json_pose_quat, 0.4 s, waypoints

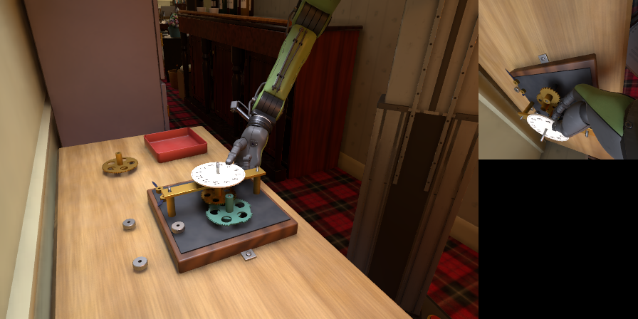R 321 -382 103, 98 8 16, 15 2 -99, 0, tips 15 42 124, 24 53 125, 6 53 125, -10 41 63. Base. Camera 874 -67 430, -79 -42 -44, -47 88 1
{"arm": {"position": [0.321, -0.382, 0.103], "rotation": [0.559, -0.477, 0.442, -0.515], "gripper": 0.000, "thumb": [0.015, 0.042, 0.124], "index": [0.024, 0.053, 0.125], "middle": [0.006, 0.053, 0.125], "ring": [-0.010, 0.041, 0.063]}, "base": [0.000, 0.000, 0.000]}

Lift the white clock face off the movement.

{"arm": {"position": [0.322, -0.381, 0.120], "thumb": [0.023, 0.088, 0.090], "index": [0.018, 0.028, 0.111], "middle": [0.004, 0.029, 0.109], "ring": [-0.010, 0.041, 0.058]}}
